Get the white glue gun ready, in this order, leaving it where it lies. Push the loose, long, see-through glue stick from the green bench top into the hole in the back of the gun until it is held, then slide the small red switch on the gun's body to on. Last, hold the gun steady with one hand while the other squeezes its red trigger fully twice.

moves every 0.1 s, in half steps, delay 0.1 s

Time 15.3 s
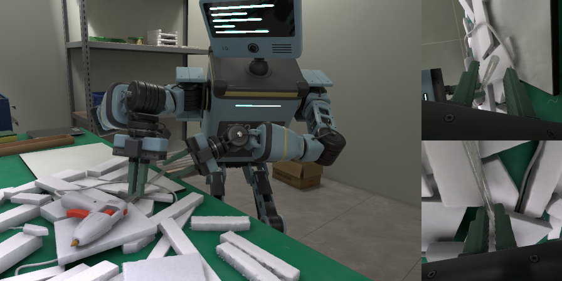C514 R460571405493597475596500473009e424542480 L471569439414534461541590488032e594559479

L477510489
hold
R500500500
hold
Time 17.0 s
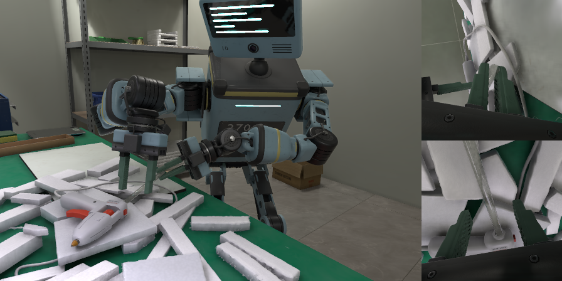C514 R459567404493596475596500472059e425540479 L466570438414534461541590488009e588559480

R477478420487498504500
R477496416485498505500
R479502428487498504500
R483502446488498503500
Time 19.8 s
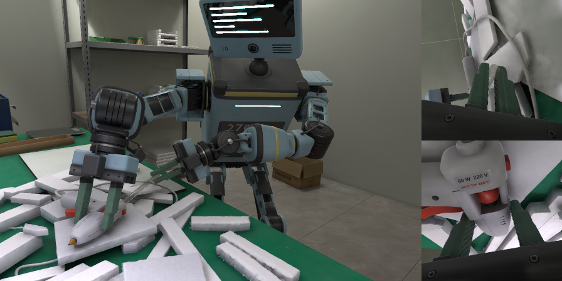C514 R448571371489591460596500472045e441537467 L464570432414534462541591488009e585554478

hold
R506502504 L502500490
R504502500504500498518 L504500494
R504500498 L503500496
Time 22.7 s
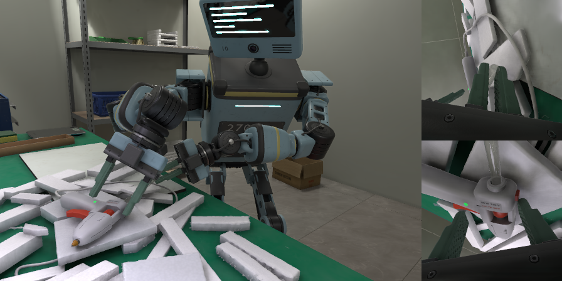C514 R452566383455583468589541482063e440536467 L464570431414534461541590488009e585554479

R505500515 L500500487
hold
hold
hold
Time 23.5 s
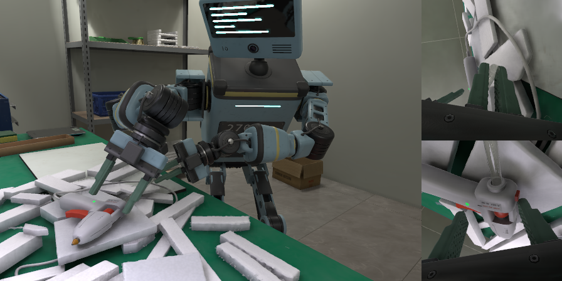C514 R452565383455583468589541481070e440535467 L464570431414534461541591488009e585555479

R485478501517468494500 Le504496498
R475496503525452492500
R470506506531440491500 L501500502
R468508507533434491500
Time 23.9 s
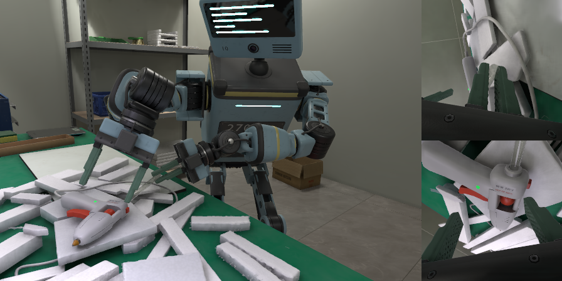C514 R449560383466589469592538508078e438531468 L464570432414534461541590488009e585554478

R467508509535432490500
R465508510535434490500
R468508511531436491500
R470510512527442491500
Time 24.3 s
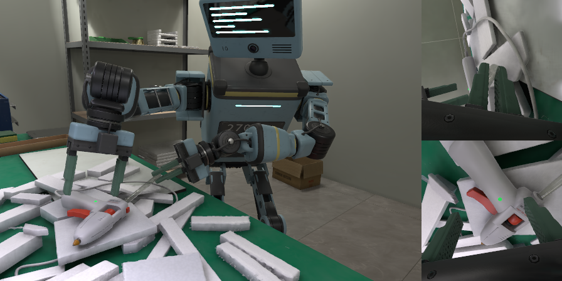C514 R442562385487597481577522560078e437529468 L465570432414534461541590488009e586554478

R478522509520460495500
R488534503513478498500
R495542503506490499500
R498540501
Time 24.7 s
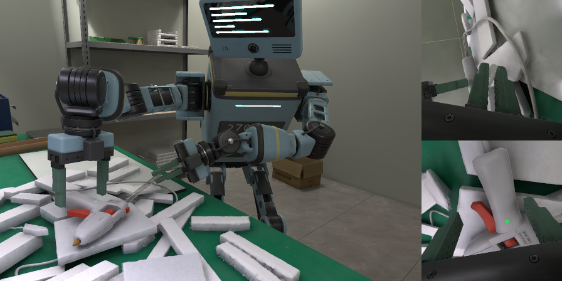C514 R438566387496600494555507583078e442527466 L465570432414534461541590488009e585554478

R500526500
hold
hold
hold
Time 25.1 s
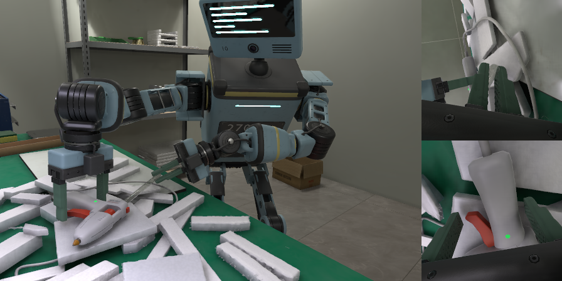C514 R438572387497600494554507584078e441530466 L465570432414534461541590488009e586554478

R497500499500500500494
R499500498500500500490
R501500502500506500500
R502500508498514501489
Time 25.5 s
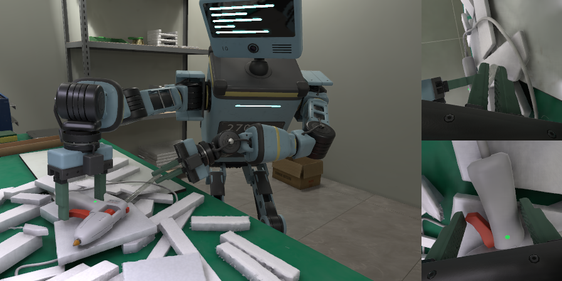C514 R437572387497600494555507584068e441530466 L465570432414534461541590488009e585554478

R503500512498516501500
R501500511500514500490
R503500505500510500500
R499498503498508501490 L501500502
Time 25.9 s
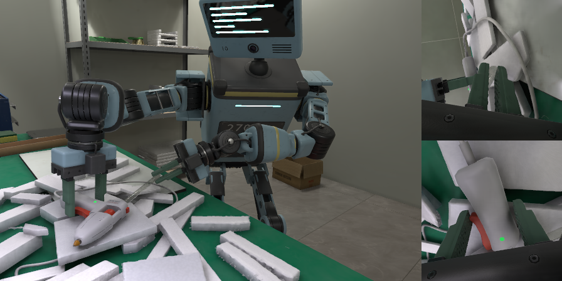C514 R438572389496600495562507578050e439532467 L464570432414534461541590488009e585554478

R500498500500504500490
R500498500500502500490
R500498500498502501490
R500498500498502501490
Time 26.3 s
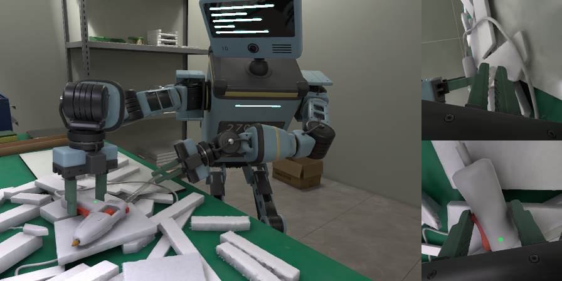C514 R438572389496600495565507576048e438532468 L465570432414534461541590488009e585554478

R499498498
hold
hold
R498500496500496500510
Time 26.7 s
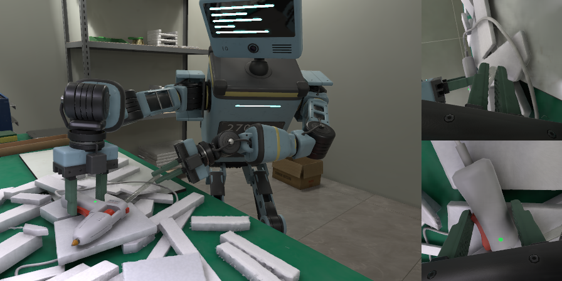C514 R438572389495600495565507576048e438532468 L465571432414534461541590488009e585554478

R497500493500492500514
R498500492500488500500
R497498490500486500509
R497498490500486500500
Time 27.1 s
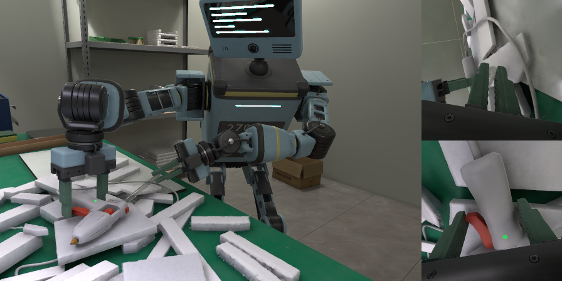C514 R438572388496600495559507580070e440531466 L465570432414534462541590488009e586554478

R497500490500488500500
hold
R500500500500500500496
R501500506498508501500
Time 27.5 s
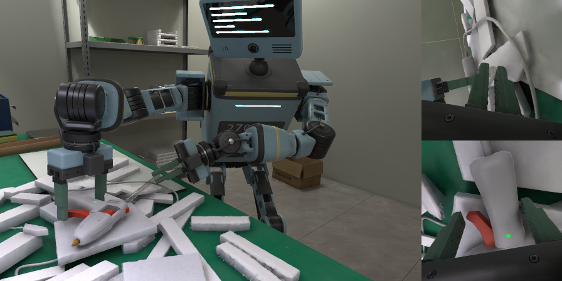C514 R437572386496600494554507584072e442530465 L465571432414534461541590488009e585554478

R500500509498514501490e480500510
R503500512500514500500
R503500510500514500490
R503500507500512500500
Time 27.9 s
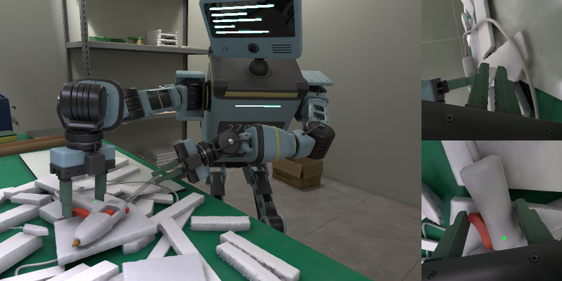C514 R438572388496600494560507579059e439530467 L465571432414534461541590488009e585554478

R500500504500508500490
R501500502500504500490
R500500500500502500490
R499500498500500500490
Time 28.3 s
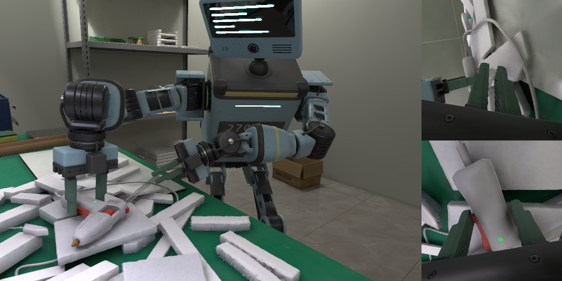C514 R438572389495600495565507576048e438531468 L465570432414534461541590488009e585554478

R499500498499500498490
hold
hold
R498500496500498500510
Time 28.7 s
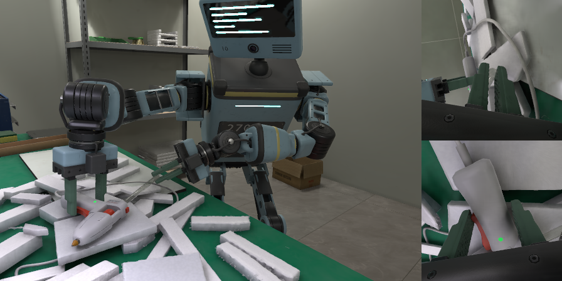C514 R438572389496600495565507576048e438531468 L465570432414534461541590488009e585554478

R497500495500494500514
R497500490500488500500
R497498490500486500509
R497498490500486500500
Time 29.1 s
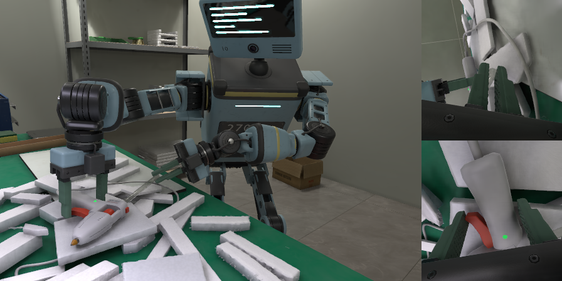C514 R438572388496600494560507580070e439530467 L464570432414534462541590488009e586554478

R498496492500488500508 L499500498500500500516
R500484496
R500468500 L503498501
R503446505 L518492509
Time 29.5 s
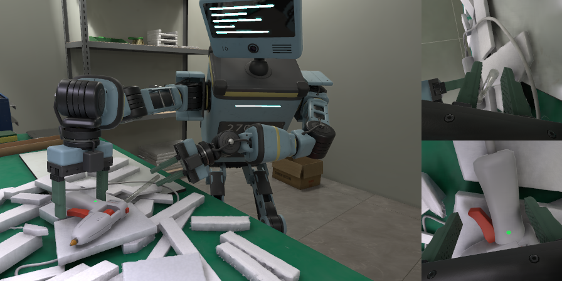C514 R437570386497600494554507584080e442529466 L464570432414534462541590488025e585554478

R506428508 L534484515500498500540
R508420512 L547472519500498500540
R508422512 L552462524500500500531
R504436509 L554448525e558482487
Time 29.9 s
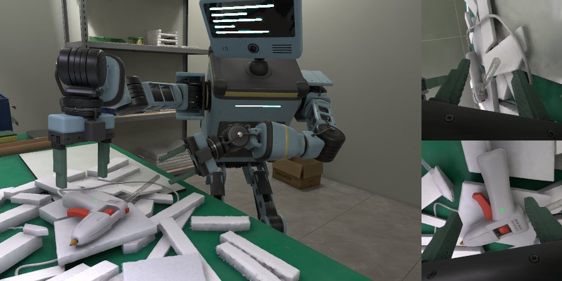C514 R439554389497600494554507584080e442522466 L472566435414534461541591488061e593556477

R504452505 L552438524e556472486
R501474502 L543444519e544474490
L529460515
L514476506
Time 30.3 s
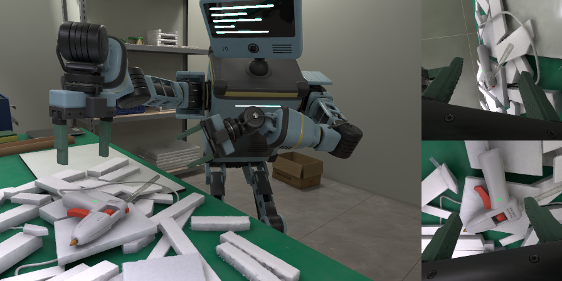C514 R439546390497600494554507584080e444517465 L483554440414534461541590488070e604552475

R500502500
hold
hold
hold
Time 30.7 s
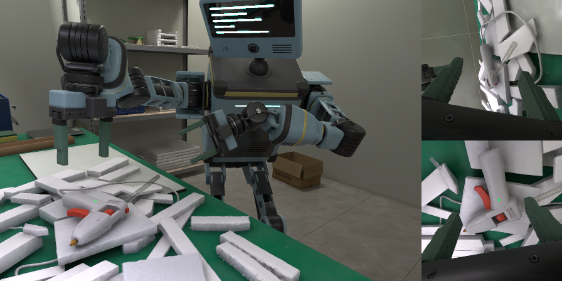C514 R439546390497600494554507584080e444517465 L484552441414534461541590488070e606550475

L500500500
hold
hold
hold
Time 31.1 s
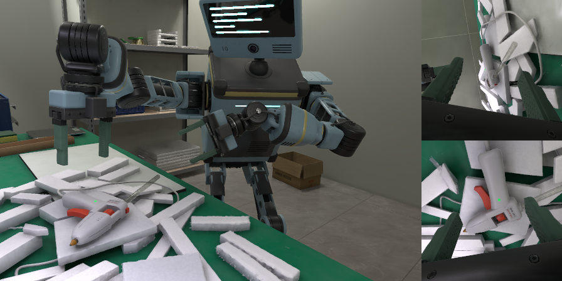C514 R439546390497600494554507584080e444517465 L484552441414534462541590488070e606550475

hold
hold
hold
hold
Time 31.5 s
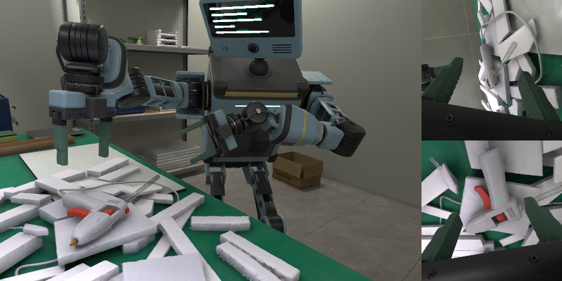C514 R439546390497600494554507584080e444517465 L484552441414534462541590488070e606550475

done
